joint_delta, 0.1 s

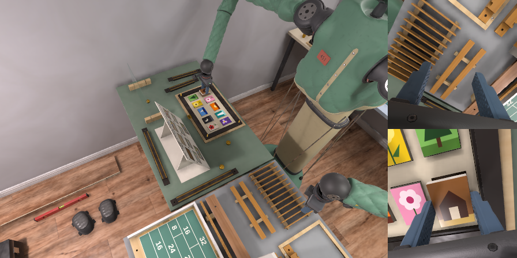R joints 40 85 -90 112 63 -42 -143, 439 -569 47, 5 7 -100, 1 -100 -7, 49. L joints 20 77 -33 134 73 -90 -17, 503 409 334, 0 0 -100, 92 39 0, 58. Torso joints 944. Base. Camera 1039 434 1267, -25 -50 -83, -89 45 1

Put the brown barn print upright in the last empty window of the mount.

R495492498490499505496495 B500500500
